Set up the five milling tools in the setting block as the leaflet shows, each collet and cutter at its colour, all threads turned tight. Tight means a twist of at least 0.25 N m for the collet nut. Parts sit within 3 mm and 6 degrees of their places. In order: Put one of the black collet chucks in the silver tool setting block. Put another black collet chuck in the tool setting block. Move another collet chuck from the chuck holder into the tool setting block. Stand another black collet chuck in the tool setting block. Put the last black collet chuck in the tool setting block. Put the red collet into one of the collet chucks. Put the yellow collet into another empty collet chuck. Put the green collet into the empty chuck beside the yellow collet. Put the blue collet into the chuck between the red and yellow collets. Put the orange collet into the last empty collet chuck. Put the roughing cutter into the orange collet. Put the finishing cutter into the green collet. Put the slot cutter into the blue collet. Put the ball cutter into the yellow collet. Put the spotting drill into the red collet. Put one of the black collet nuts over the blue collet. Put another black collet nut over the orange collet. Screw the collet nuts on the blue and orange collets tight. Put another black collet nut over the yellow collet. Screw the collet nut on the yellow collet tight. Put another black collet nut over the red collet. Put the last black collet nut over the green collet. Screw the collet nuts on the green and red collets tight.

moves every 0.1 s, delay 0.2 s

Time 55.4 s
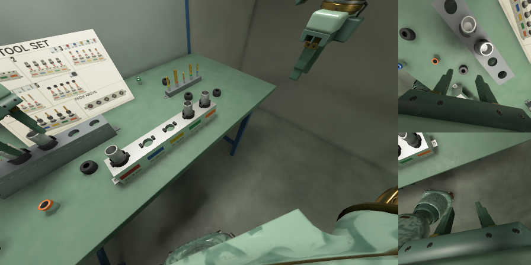C551 R568545335500600501577500564049e619513289 L393567296502600501517499599053e370520226

L460503501
L472502501
L485501500
hold
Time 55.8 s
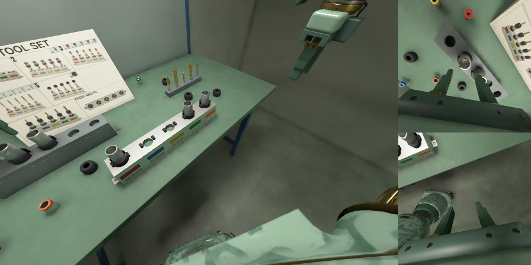C551 R568545335500600501577500564049e619513289 L375568297501600501517499599053e370521224

hold
hold
hold
hold
hold
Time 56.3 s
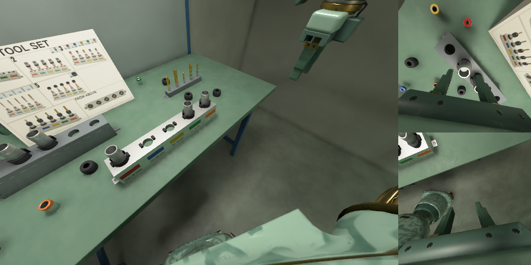C551 R568545335500600501577500564049e619513289 L372569297500600501517499599053e369521224

L501505499
L501512499499500500500
L500519499
L500522499
L500519498
